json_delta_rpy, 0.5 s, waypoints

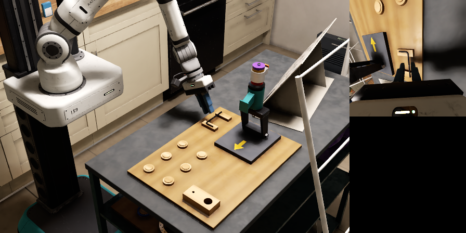R 465 319 60, 50 -1 -87, -87 1 -50, 16. Base. Camera 1266 -724 969, -55 60 -58, 74 67 -2

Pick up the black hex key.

{"arm": {"position": {"x": 13.1, "y": -2.0, "z": -29.0}, "rotation": {"roll": -0.7, "pitch": -0.1, "yaw": -0.5}, "grip": 0.11}}
